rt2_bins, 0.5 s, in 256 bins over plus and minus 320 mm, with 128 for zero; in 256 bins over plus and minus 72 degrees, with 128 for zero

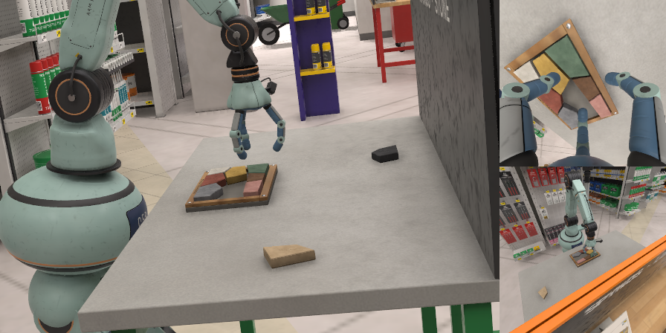R 337 -7 85, 0 0 -100, 51 -86 0, 77, tips 0 -47 146, 40 23 146, -40 23 146. Base. Camera 574 -1773 485, -14 96 -24, 99 11 -13

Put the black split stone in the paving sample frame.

0 174 148 123 128 128 147 109 128 128 128 128 128 128 128 128 128 128 128 128
